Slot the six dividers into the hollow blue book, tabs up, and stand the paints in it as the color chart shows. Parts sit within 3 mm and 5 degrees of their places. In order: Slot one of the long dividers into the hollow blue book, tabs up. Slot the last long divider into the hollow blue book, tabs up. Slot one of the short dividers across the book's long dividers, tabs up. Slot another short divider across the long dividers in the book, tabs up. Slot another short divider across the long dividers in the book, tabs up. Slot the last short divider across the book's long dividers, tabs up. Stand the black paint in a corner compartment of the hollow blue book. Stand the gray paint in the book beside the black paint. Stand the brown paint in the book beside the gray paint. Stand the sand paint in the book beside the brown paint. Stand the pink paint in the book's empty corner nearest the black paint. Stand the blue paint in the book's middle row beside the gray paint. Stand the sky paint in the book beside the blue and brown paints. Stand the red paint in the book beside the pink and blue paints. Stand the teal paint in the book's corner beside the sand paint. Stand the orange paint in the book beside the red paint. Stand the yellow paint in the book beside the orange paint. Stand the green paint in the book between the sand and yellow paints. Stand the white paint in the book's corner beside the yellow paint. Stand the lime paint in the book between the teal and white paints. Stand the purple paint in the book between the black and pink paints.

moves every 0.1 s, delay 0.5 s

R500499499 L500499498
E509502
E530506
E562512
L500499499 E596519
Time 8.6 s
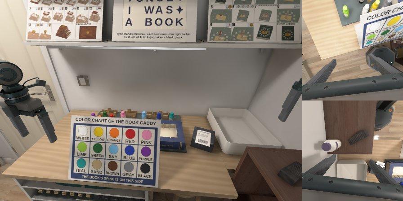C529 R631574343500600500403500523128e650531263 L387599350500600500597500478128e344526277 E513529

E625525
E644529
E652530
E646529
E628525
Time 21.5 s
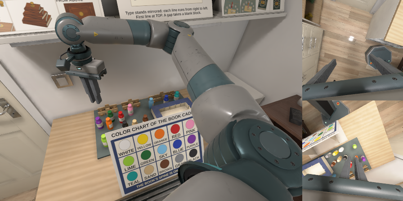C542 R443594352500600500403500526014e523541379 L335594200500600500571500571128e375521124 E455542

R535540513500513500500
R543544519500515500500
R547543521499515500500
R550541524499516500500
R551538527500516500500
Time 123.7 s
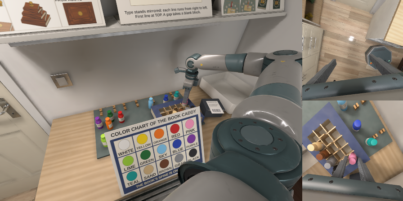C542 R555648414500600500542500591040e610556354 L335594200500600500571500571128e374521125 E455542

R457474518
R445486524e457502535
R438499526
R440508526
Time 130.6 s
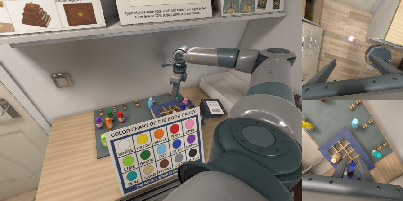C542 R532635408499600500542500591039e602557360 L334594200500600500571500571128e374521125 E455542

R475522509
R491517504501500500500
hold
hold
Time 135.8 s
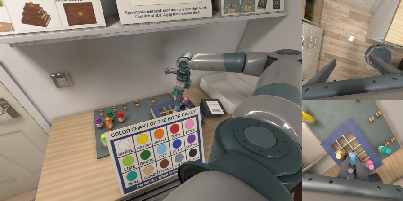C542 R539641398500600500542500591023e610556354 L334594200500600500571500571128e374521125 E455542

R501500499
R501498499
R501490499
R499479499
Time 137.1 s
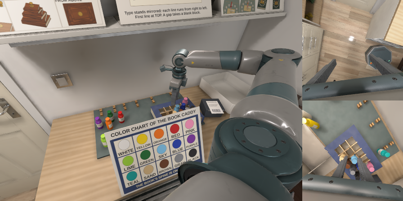C542 R531635397500600500542500591040e607556357 L334594200500600500571500571128e374521125 E455542

R435507492
R435507493
R435507492
R435506492
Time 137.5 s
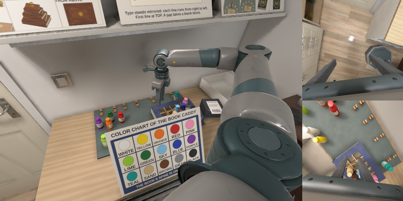C542 R509635394500600500542500591040e591557367 L335594200500600500571500571128e374521125 E455542

R435506492
R436506493e436503509
R439507493e440505505
R452509495e452506502
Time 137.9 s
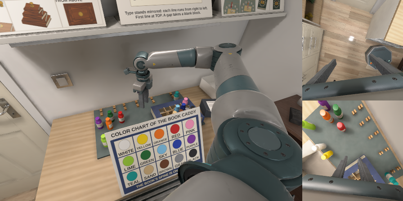C542 R486637392501600500542500591040e572558376 L335594200500600500571500571128e375521125 E455542

R467511496501500501500e467509500
R484510498e481505500
Re491502500
hold
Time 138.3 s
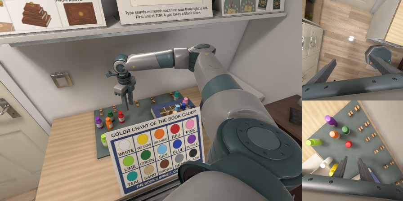C542 R464640390501600499542500591040e550560381 L335594200500600500571500571128e375521124 E455542

hold
hold
hold
hold
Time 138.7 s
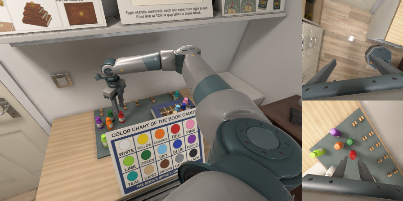C542 R453643389501600500542500591040e537562381 L335594200500600500571500571128e375521124 E455542

R502500500
hold
hold
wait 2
R502506500
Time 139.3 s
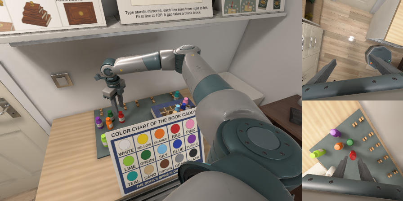C542 R452643389500600500542500591040e537562381 L335594200500600500571500571128e375521124 E455542

R502514501
R502522501
R502524500
R501521500
R502516499
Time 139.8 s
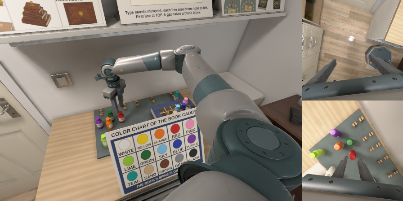C542 R453643389500600500542500591040e537562381 L335594200500600500571500571128e375521124 E455542

R501508500
hold
hold
R501499500500500500460
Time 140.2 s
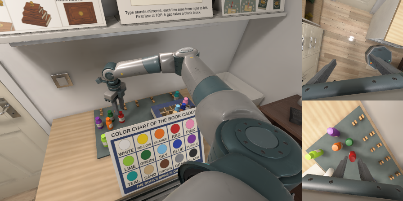C542 R453649389500600500542500591040e536565381 L335594200500600500571500571128e375521124 E455542

hold
hold
hold
R502498500
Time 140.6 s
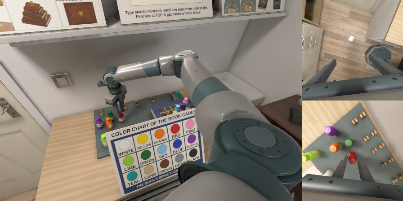C542 R453654389500600500542500591040e536567381 L335594200500600500571500571128e375521124 E455542

R504490500
R509482501
R524475505
R541474509
R555476512
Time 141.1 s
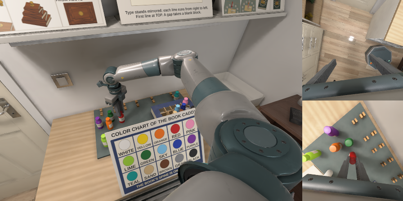C542 R453654389500600500542500591022e536567381 L335594200500600500571500571128e375521124 E455542

R561480513
R563483514
R563484515
R563484515e554488487
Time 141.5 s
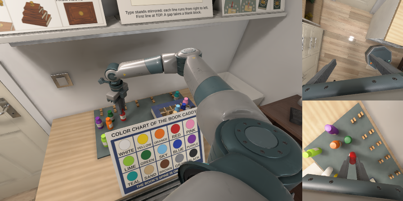C542 R457648390500600501542499591022e539565381 L335594200500600500571500571128e375521124 E455542

R563483514
R564483514
R564484513
R564484514
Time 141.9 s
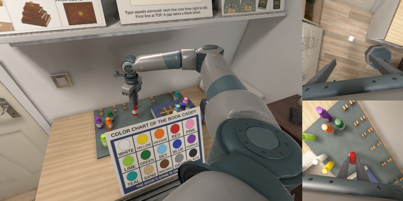C542 R477641395500600500542500591022e558561379 L335594200500600500571500571128e375521124 E455542

R563484514
R563484514
R563483514
R564484513
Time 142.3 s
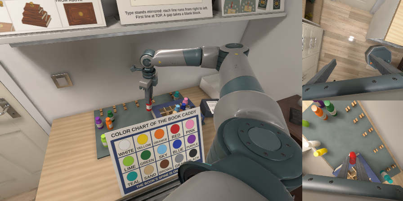C542 R498636400500600500542500591022e577558374 L335594200500600500571500571128e375521124 E455542

R562486513
R556495512
R547507510
R530518507
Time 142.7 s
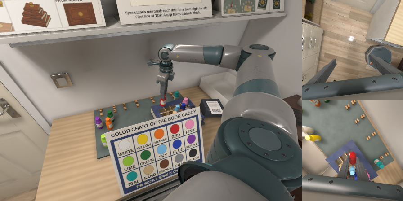C542 R520631405500600500542500591022e593556366 L335594200500600500571500571128e374521125 E455542

R515522503
R504517501
R501508499
hold
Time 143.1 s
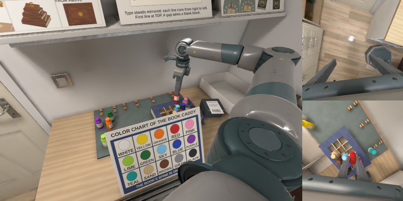C542 R540628410499600500542500591022e606555357 L335594200500600500571500571128e374521125 E455542

hold
hold
hold
hold
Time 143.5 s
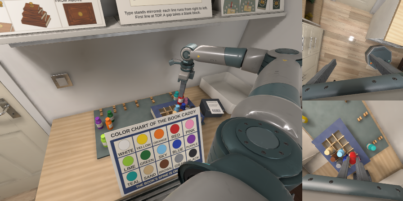C542 R546635411500600500542500591022e609555355 L334594200500600500571500571128e374521125 E455542

hold
R499499499
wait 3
R501504498
R501510498
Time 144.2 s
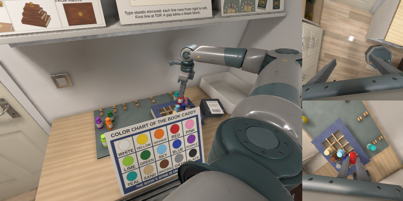C542 R546635411500600500542500591022e609555355 L335594200500600500571500571128e374521125 E455542

R501519498
R500525499
R500527499
R500525499
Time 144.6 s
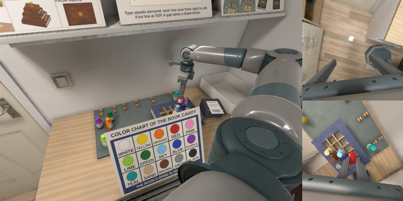C542 R545635411500600500542500591022e609555355 L335594200500600500571500571128e374521125 E455542

R500519499
R501513499500500500517
hold
hold
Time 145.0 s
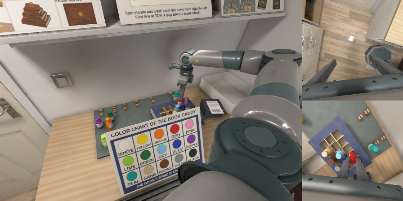C542 R545642411500600500542500591022e608556355 L335594200500600500571500571128e374521125 E455542

hold
R500498499
R500490499
R500479501
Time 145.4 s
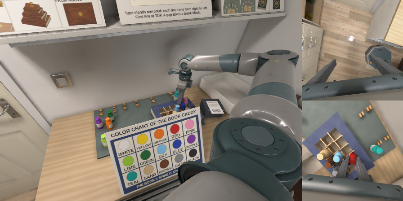C542 R545648411500600500542500591039e607557356 L335594200500600500571500571128e374521125 E455542

R500466507
R500459516
R499468533
R498484548
R498504557500500500500e463503528
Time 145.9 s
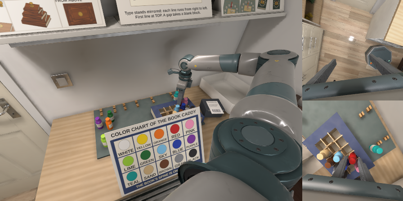C542 R545647411500600500542500591039e607557356 L335594200500600500571500571128e374521125 E455542

R498515556e459504528
R498521543e465504522
R499522527
R501515512
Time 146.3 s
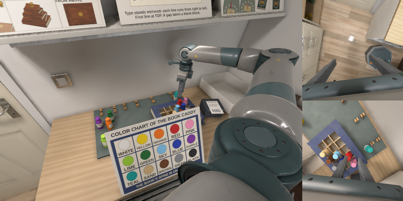C542 R545636418500600500542500591039e606556358 L334594200500600500571500571128e374521125 E455542

R501507504
R501501500
hold
hold
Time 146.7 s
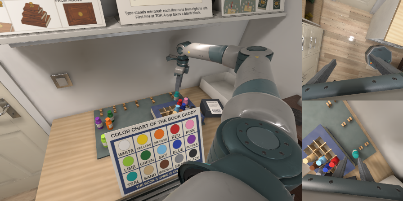C542 R544641435499600499542501591039e593558366 L335594200500600500571500571128e374521124 E455542

R502507500
R503514501
R503522500
R502524500
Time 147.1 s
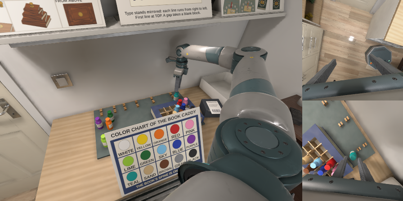C542 R544644438500600500542500591039e590559368 L335594200500600500571500571128e374521125 E455542

R501521499
R500515499
R500507499
R500502499
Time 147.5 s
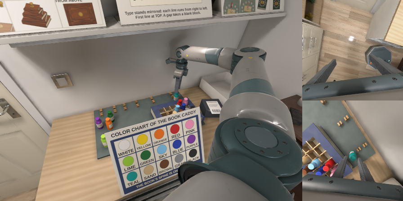C542 R545647438500600500542500591039e590559368 L335594200500600500571500571128e374521125 E455542

hold
R500499499501500500460
hold
hold
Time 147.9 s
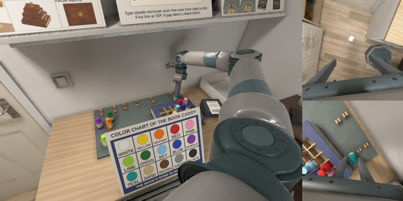C542 R545654438500600500542500591039e588562369 L335594200500600500571500571128e374521124 E455542

hold
R501497499
R501490499
R499479499
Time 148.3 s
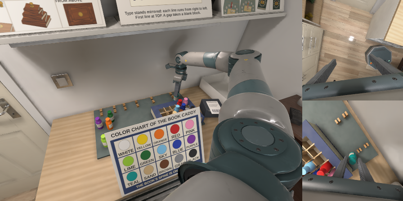C542 R545654438500600500542500591024e588562369 L335594200500600500571500571128e374521124 E455542

R492465494
R483455487
R471456477
R463463468
R459473459
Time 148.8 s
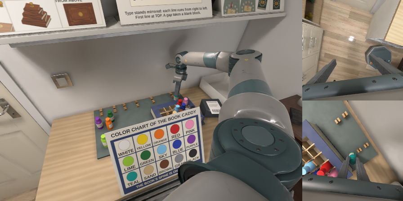C542 R545654438500600500542500591023e588562368 L335594200500600500571500571128e374521124 E455542

R459479453
R465483447
R471485443
R480485439
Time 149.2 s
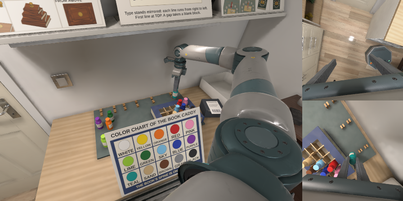C542 R540641435500600501542499591023e591558367 L335594200500600500571500571128e374521124 E455542

R488486436
R497487435
R504490436
R509500441
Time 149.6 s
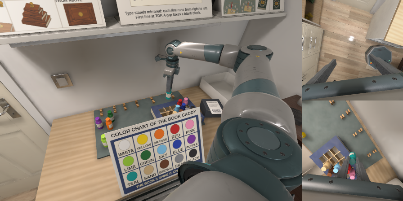C542 R526633420500600502542498591023e593557366 L335594200500600500571500571128e375521125 E455542

R511510450
R510520467498500500500
R506523483
R503518494
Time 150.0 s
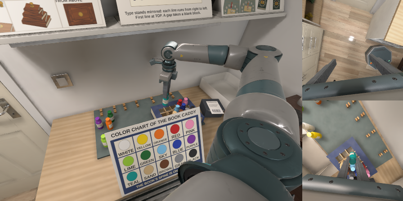C542 R520628399500600502542498591023e598556363 L335594200500600500571500571128e374521125 E455542

hold
hold
hold
hold
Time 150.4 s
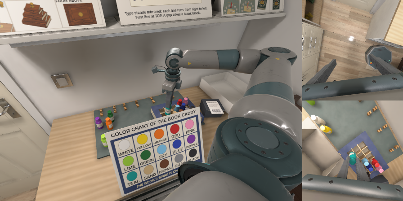C542 R523630382500600501542499591023e605556358 L335594200500600500571500571128e374521125 E455542

hold
R500505500
R499511500
R499520500
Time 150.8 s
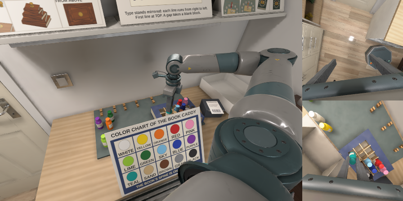C542 R524635381500600500542500591023e605556358 L335594200500600500571500571128e374521125 E455542

R500524499
R501527499
R501525499
R501519500
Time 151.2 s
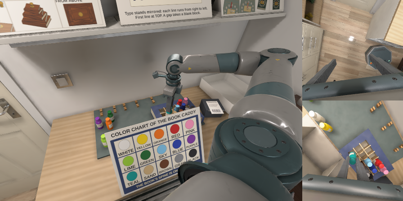C542 R524635381500600500542500591023e605556358 L335594200500600500571500571128e374521125 E455542

R500513499500500501517
R500506499
hold
hold
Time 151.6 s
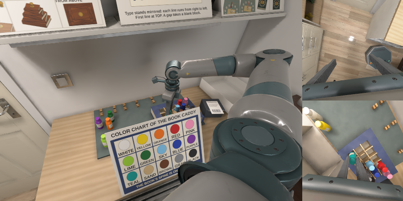C542 R523643381500600500542500591023e604558359 L335594200500600500571500571128e374521125 E455542

R501498500
R501490499
R499479499
R491466498
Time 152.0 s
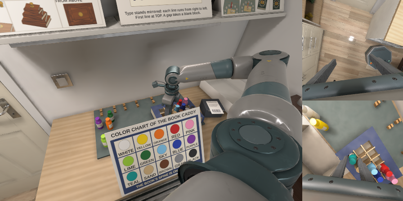C542 R523649381500600500542500591040e603559360 L335594200500600500571500571128e374521125 E455542

R479459498e486493511 Le500499501
R462464498
R447475497
R437488496
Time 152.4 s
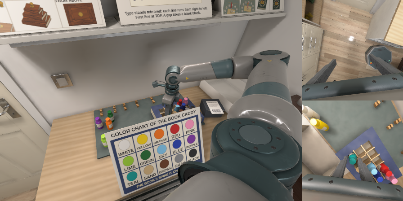C542 R523647381499600500542500591040e603559359 L335594200500600500571500571128e374521125 E455542

R435500495500500499500
R435505495
R436506495
R436506495
